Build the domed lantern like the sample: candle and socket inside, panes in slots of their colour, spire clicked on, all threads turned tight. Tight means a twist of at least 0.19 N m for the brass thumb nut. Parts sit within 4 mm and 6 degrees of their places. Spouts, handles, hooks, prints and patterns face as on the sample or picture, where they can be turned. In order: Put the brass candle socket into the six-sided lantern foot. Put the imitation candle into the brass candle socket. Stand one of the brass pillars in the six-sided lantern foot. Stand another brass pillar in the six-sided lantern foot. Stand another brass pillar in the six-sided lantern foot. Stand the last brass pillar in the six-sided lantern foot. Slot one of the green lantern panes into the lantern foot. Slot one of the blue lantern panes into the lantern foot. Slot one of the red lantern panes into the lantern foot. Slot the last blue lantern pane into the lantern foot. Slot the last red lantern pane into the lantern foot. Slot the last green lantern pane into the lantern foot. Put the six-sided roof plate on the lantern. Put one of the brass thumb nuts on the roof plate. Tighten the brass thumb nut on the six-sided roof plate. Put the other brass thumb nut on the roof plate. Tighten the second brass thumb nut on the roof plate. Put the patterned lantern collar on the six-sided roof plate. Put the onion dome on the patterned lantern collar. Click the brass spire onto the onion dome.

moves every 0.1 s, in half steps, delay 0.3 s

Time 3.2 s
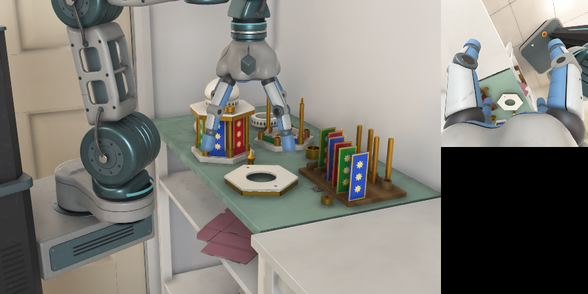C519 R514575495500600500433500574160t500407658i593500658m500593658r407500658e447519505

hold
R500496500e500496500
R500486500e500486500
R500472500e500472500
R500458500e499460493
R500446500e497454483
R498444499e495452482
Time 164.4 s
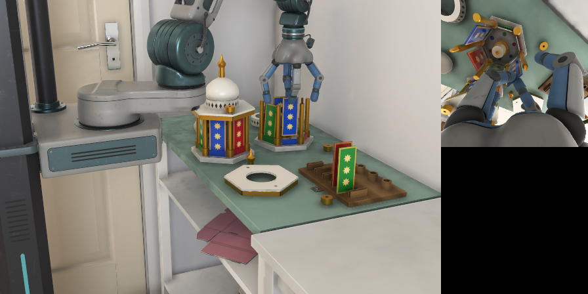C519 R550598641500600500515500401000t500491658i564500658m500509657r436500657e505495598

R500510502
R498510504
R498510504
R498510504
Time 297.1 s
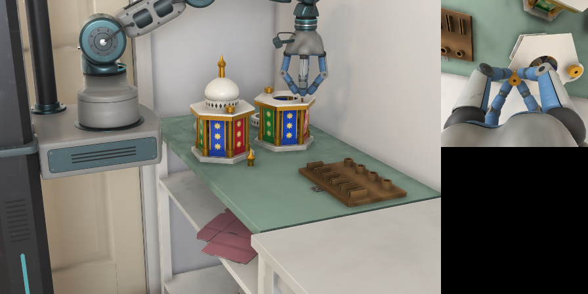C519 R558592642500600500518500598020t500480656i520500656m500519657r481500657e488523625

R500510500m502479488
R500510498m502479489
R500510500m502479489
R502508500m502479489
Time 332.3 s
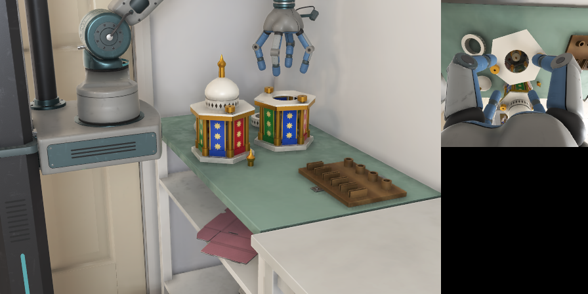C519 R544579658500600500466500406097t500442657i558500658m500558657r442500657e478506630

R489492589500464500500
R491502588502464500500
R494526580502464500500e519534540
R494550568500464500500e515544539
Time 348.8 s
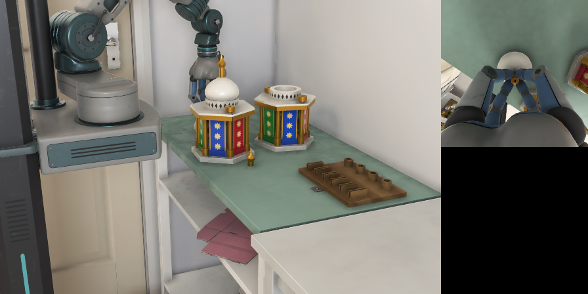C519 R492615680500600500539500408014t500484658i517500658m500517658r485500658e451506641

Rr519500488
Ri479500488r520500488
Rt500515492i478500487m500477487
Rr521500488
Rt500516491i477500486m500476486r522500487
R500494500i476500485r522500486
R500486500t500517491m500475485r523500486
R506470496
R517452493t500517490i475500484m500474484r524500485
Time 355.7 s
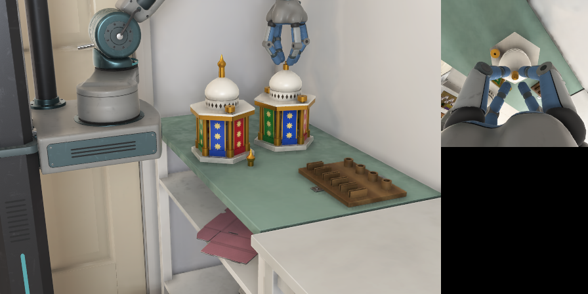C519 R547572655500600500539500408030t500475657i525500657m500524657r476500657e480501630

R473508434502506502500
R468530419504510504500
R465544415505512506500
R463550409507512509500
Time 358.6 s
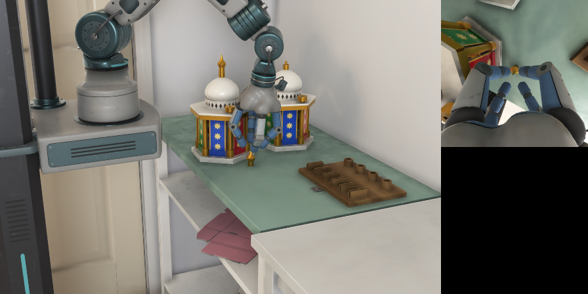C519 R522619607487598514510515402030t500475657i525500657m500524657r476500657e479504604

R496526504
R498518502
R498512502
R500506500
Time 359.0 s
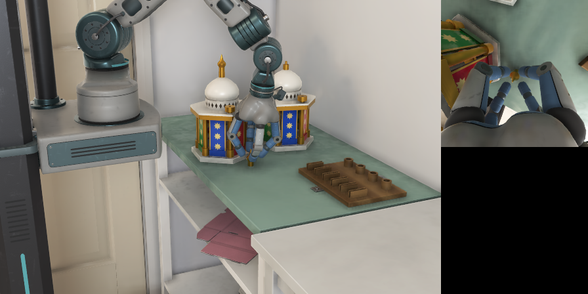C519 R522625608487598514510515402030t500475657i525500657m500524657r476500657e482507604

R500504500
hold
hold
hold
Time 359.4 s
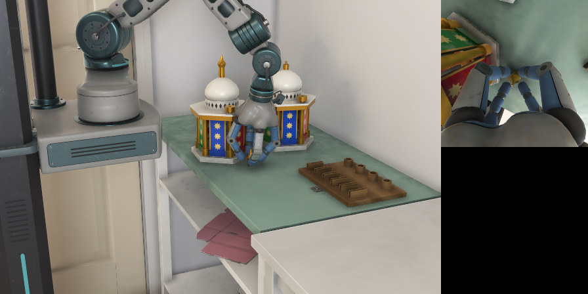C519 R521628608487598514510515402030t500475657i525500657m500524657r476500657e483508604

Rt500505500i495500500m500495500r504500500
hold
Rt500505500m500495500
Rt500505500i495500500m500495500r504500500
Rt500501500i495500500m500499500r504500500
Ri499500500
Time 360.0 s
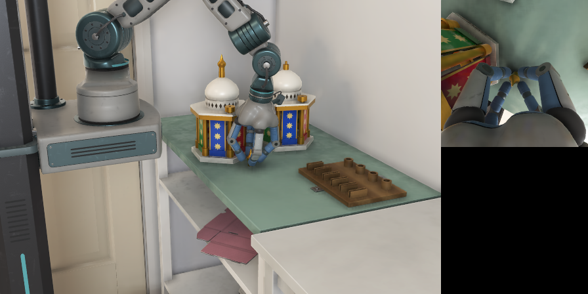C519 R521628608487598514510515402023t500479658i522500657m500521657r478500657e483509604

Rt500506497i492500496m500491496r507500497
Rt500516492i478500487m500476487r521500488
Rt500524486i466500477m500465477r532500478
Rt500525485i464500475m500463474r535500476
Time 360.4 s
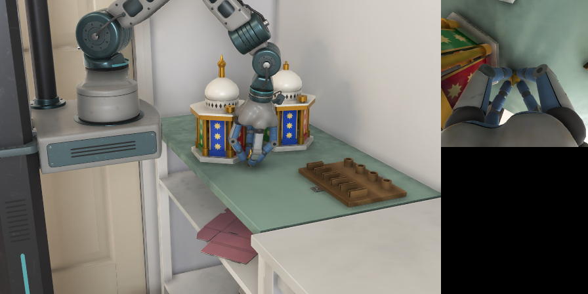C519 R521628608487598514510515402021t500480658i520500658m500520658r480500658e483509604

Ri465500475r534500476
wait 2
R502490498
R502480496
R504460494
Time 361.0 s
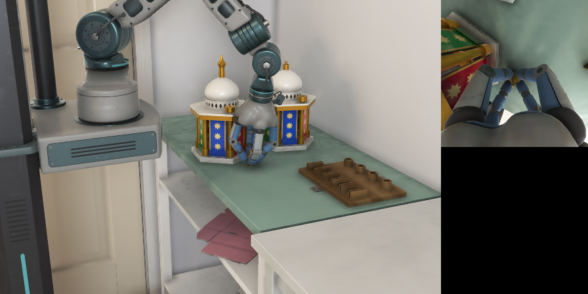C519 R521628608487598514510515402016t500483657i517500657m500518657r482500656e483509604

R507442493
R511422491e468466501
R513410493e466470501
R519404508500504500500
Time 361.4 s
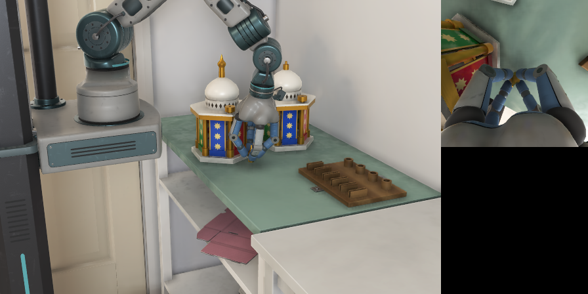C519 R522623608488598514510515402016t500483657i517500657m500518657r482500656e482506604

R526406526500506500500
R532416547500508502500
R535426563500512502500
R536432573500512500500
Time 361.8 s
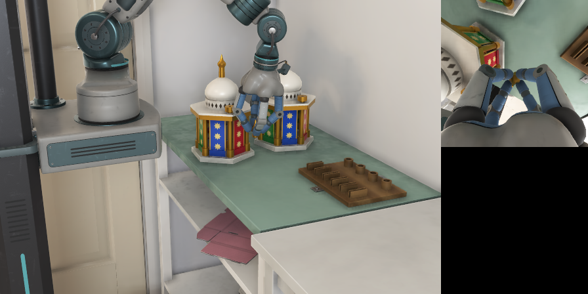C519 R525605607488598514509515402016t500483657i517500657m500518657r482500656e474499605

R536436577500512500500
R536438577502512500500
R536438575502512500500
R536434573502512500500
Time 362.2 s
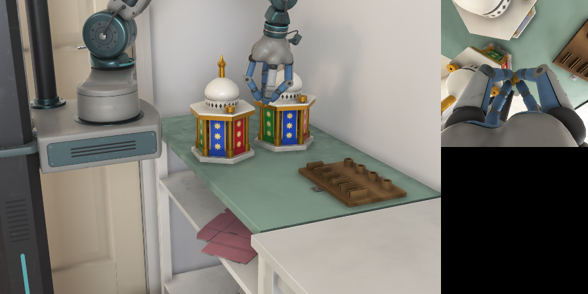C519 R532588619489598514502514401016t500483657i517500657m500518657r482500656e474495610

R534434573502512500500
R534440571502510500500
R533448569502508500500
R529460559
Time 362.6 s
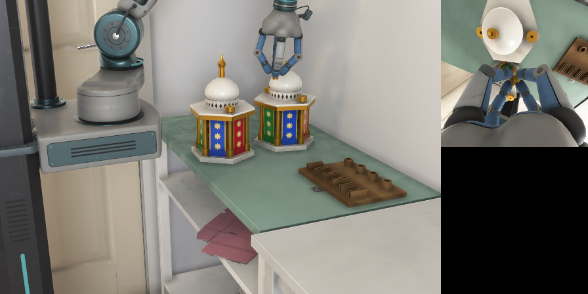C519 R539574636490598515493514401016t500483657i517500657m500518657r482500656e478494614

R522474546502502502500
R514492529
R507508515
R499512508
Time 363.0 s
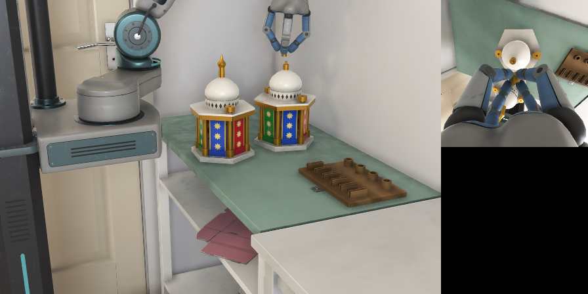C519 R546563650492598515488514402016t500483657i517500657m500518657r482500656e488493616

R498510504
R500508500
hold
R500502500
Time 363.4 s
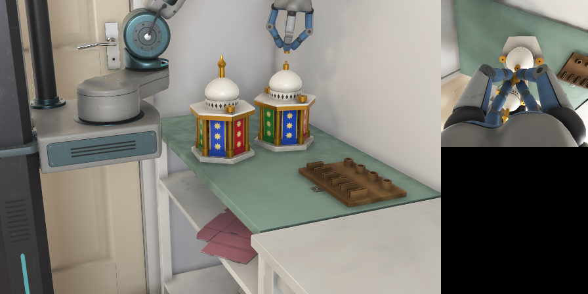C519 R548563655491598516487514402016t500483657i517500657m500518657r482500656e493494617

hold
hold
hold
hold
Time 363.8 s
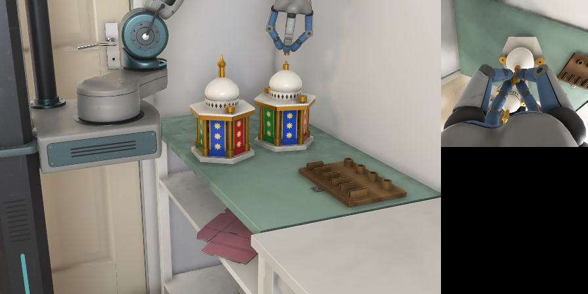C519 R548564655491598516487515402016t500483657i517500657m500518657r482500656e492494617

Rt500523486
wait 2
R498502500
R498506500
R500508502
R500510502
R500512500
R498512500
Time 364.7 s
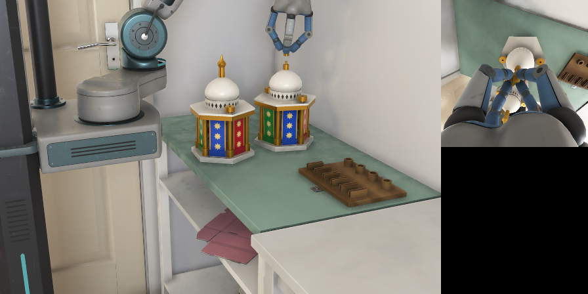C519 R548565655491598516487515402016t500483657i517500657m500518657r482500656e492494618

R500510500
R500510500
R500510500
R500510500
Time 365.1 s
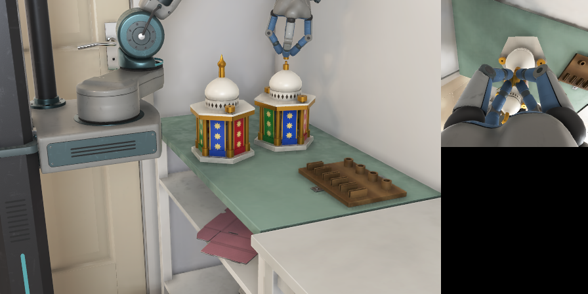C519 R548567655491598516487515402016t500483657i517500657m500518657r482500656e491495618

R500510500
R500510500
R500508500
hold
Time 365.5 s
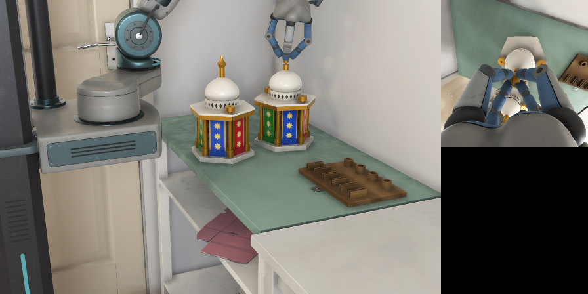C519 R548570655491598516487515402016t500483657i517500657m500518657r482500656e490496619

R502500500
R500500500
hold
hold
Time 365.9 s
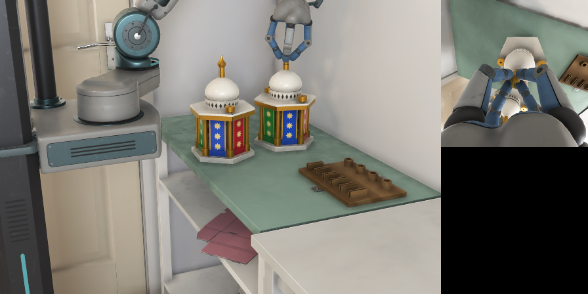C519 R548570655491598516487515402016t500483657i517500657m500518657r482500656e490496620

Rt500522487m501463473
hold
hold
R500502500
R500506500
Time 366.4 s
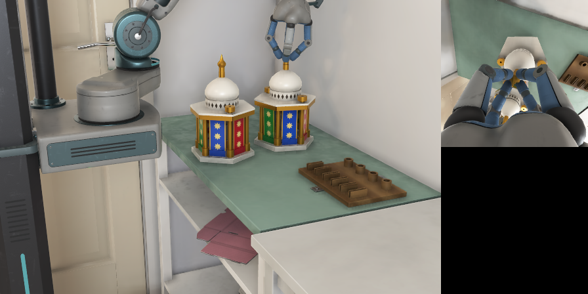C519 R548570655491598516487515402016t500483657i517500657m500518657r482500656e490496619

R500508500
R500510500
R500514500
R500516500
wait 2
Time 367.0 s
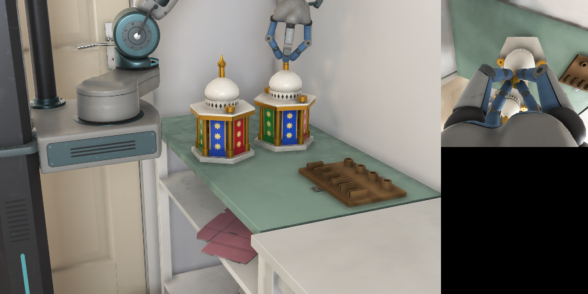C519 R548571655491598516487515402016t500483657i517500657m500517657r482500656e490496620

R500512502t500524486m500464475
R500508502
R500506500
R500502500
R500500500
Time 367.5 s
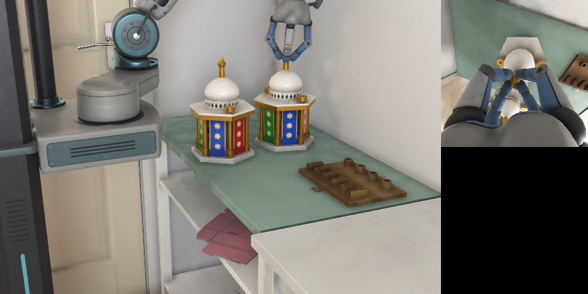C519 R548571655491598516487515402015t500483657i517500657m500517657r483500656e490496620

R500496500
hold
hold
hold
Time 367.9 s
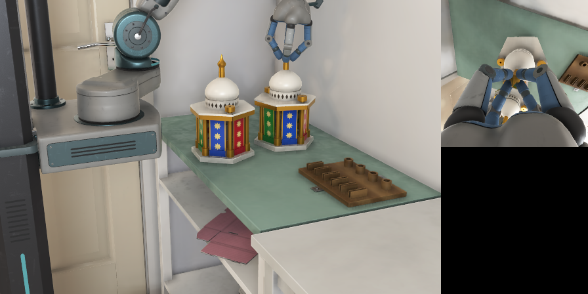C519 R548571655491598516487515402016t500483657i517500657m500517657r483500656e490496619

hold
hold
R500500500
hold
R500502500
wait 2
Rt500518490i473500483m500472482r526500484
Rt500506497i490500495m500490495r509500495
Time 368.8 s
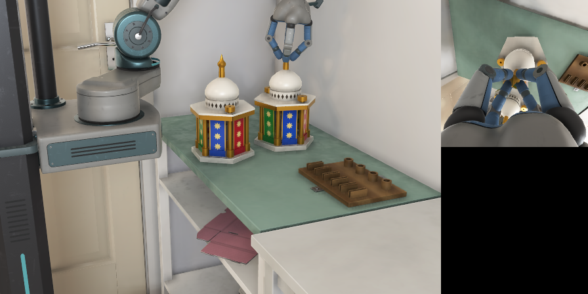C519 R548571655491598516487515402016t500483657i517500657m500518657r483500656e490496619

R500490500t500499500i501500500m500501500r499500500
R500478500t500497500i503500500m500503500r497500500
R500458500t500495500i505500500m500505500r495500500
R500446498t500491500i508500500m500509500r491500500
R505452488500500500500t500493500m500507500r493500500
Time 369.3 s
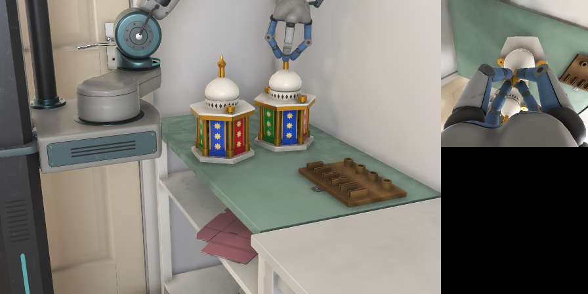C519 R548569655491598516487515402019t500481657i519500657m500519658r481500657e490496619

R510468475498500500500r495500501
R514484455496500500500e502484472
R521496436494500498500t500499501
R529502414492500495500
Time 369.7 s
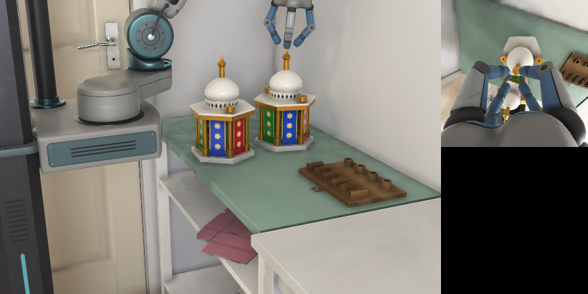C519 R548560654492598515487514402035t500473657i526500657m500527658r473500657e493493616

R534504402492500495500
R534502398490500495500
R537500397489500493500
R534500402489500493500e498524500
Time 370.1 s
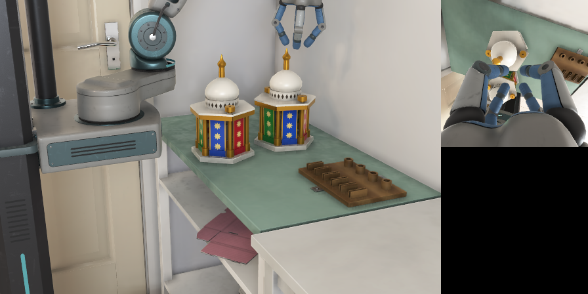C519 R553559639494599511488510401037t500472658i528500657m500528657r472500658e492491611

R531500410490500495500e504532496
R528500424492500495500
R523500444492500495500
R513498465
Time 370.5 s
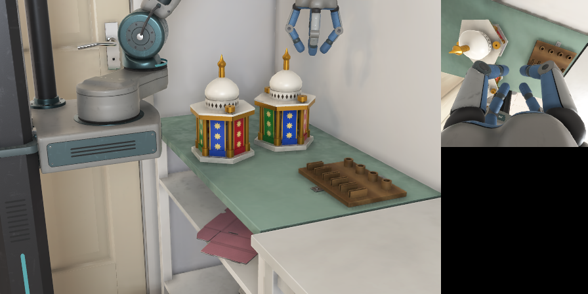C519 R561559617497600505488504401037t500472658i528500657m500528657r472500658e491493609

R508498481
R507498485
R505500492
R502500496498500500500
